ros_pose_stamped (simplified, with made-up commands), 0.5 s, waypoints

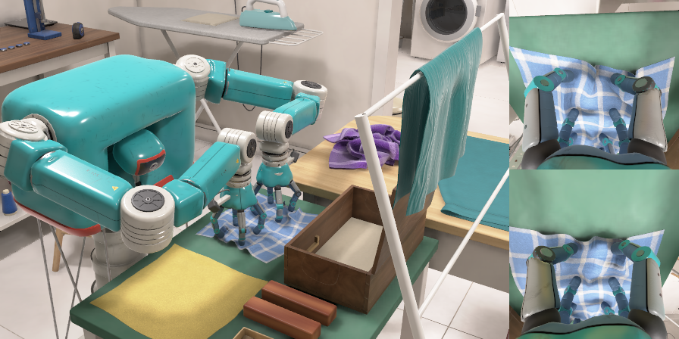R 362 33 12, 0 0 -100, -67 74 0, 68, tips 0 -39 123, 39 0 122, 0 42 123, -39 0 122. L 380 162 12, 0 0 -100, 74 67 0, 70, tips 0 39 123, 45 0 123, 0 -44 123, -44 0 123. Base. Camera 1025 -934 737, -48 76 -44, 85 53 -1
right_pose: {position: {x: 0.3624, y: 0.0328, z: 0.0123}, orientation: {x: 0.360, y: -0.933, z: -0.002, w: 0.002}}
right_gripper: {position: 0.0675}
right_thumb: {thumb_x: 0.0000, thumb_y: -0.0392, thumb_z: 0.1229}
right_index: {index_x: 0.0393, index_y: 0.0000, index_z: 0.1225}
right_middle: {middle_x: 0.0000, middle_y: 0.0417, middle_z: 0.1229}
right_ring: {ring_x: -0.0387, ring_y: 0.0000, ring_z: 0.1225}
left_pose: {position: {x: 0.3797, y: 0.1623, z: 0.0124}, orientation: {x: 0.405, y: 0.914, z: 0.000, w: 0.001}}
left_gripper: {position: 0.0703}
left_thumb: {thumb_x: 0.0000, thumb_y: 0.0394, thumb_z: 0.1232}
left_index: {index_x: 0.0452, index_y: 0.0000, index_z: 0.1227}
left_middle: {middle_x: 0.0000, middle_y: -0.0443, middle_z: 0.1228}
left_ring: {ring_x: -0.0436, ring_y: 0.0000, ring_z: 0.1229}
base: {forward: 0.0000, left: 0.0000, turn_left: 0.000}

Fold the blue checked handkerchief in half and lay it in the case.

right_pose: {position: {x: 0.3627, y: 0.0321, z: 0.0039}, orientation: {x: 0.356, y: -0.935, z: 0.003, w: 0.009}}
right_gripper: {position: 0.0084}
right_thumb: {thumb_x: 0.0000, thumb_y: -0.0117, thumb_z: 0.1163}
right_index: {index_x: 0.0084, index_y: 0.0000, index_z: 0.1149}
right_middle: {middle_x: 0.0000, middle_y: 0.0086, middle_z: 0.1151}
right_ring: {ring_x: -0.0078, ring_y: 0.0000, ring_z: 0.1150}
left_pose: {position: {x: 0.3797, y: 0.1629, z: 0.0036}, orientation: {x: 0.401, y: 0.916, z: -0.004, w: -0.001}}
left_gripper: {position: 0.0087}
left_thumb: {thumb_x: 0.0000, thumb_y: 0.0116, thumb_z: 0.1167}
left_index: {index_x: 0.0094, index_y: 0.0000, index_z: 0.1149}
left_middle: {middle_x: 0.0000, middle_y: -0.0088, middle_z: 0.1149}
left_ring: {ring_x: -0.0083, ring_y: 0.0000, ring_z: 0.1144}
